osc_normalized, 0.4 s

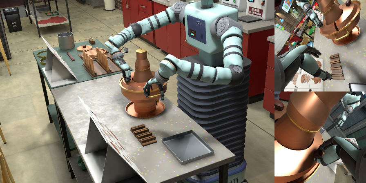R 527 -5 963, 0 0 -100, -11 99 0, 18, tips 11 26 104, 17 57 105, 3 55 105. L 498 292 982, 0 0 -100, -50 87 0, 68, tips 12 1 105, 18 -79 105, 3 -79 106. Base. Camera 1073 1561 1687, -32 -84 -44, -92 39 -7

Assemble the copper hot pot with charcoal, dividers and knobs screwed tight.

[-0.004, 0.000, -0.003, 0.003, -0.001, 0.053, 0.94, -0.006, -0.032, 0.022, 0.001, 0.025, 0.012, -0.001, 0.007, 0.001, 0.000, 0.000, 0.000, 0.000, 0.000, 0.000, -0.70, 0.000, 0.000, 0.000, 0.000, 0.000, 0.000, 0.000, 0.000, 0.000, 0.000, 0.000, 0.000]
